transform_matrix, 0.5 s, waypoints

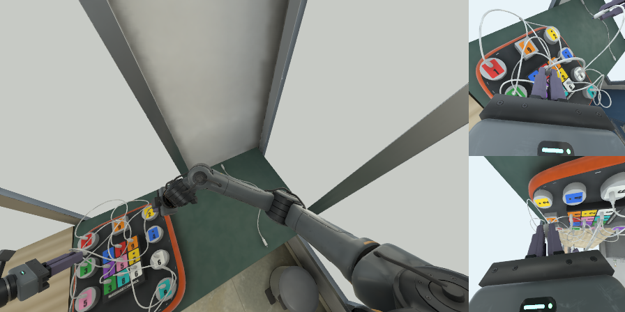R 530 147 1055, 31 58 -75, -95 20 -24, 10. L 490 422 1054, 31 -62 -72, -72 -65 25, 10. Base. Camera 224 -33 1671, 51 -27 -82, -46 -89 0
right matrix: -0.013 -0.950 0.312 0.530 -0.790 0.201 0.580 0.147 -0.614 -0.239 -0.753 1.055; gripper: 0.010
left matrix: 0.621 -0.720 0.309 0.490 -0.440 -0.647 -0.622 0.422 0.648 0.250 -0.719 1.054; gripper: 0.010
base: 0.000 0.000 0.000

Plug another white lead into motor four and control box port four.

right matrix: -0.231 -0.945 0.231 0.499 -0.729 0.325 0.602 0.202 -0.644 -0.029 -0.764 1.025; gripper: 0.000
left matrix: 0.496 -0.743 0.449 0.494 -0.520 -0.668 -0.532 0.422 0.696 0.030 -0.718 1.027; gripper: 0.000
